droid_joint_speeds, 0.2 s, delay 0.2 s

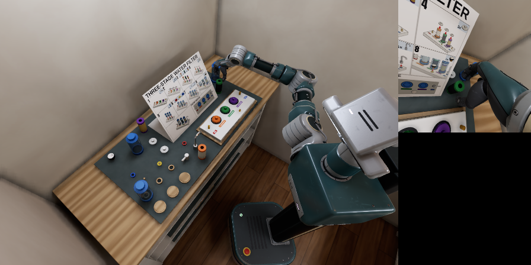R joints 114 119 -102 94 56 -71 43, 268 -715 160, 1 1 -100, 42 -91 0, 52, tips 15 13 124, 24 80 125, 7 81 125, -10 40 66, -21 39 60. Torso joints 671. Base. Camera 429 215 954, -2 -57 -82, -100 5 0

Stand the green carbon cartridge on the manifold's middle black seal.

[-0.02, -0.01, -0.14, -0.04, -0.03, 0.13, 0.10, 0.46, 0.000, 0.000, 0.000, 0.000, 0.000, 0.000, 0.000, 0.000, 0.000, 0.000, 0.000, 0.000, 0.000, 0.000, 0.000, 0.000, 0.000, 0.000, 0.00]
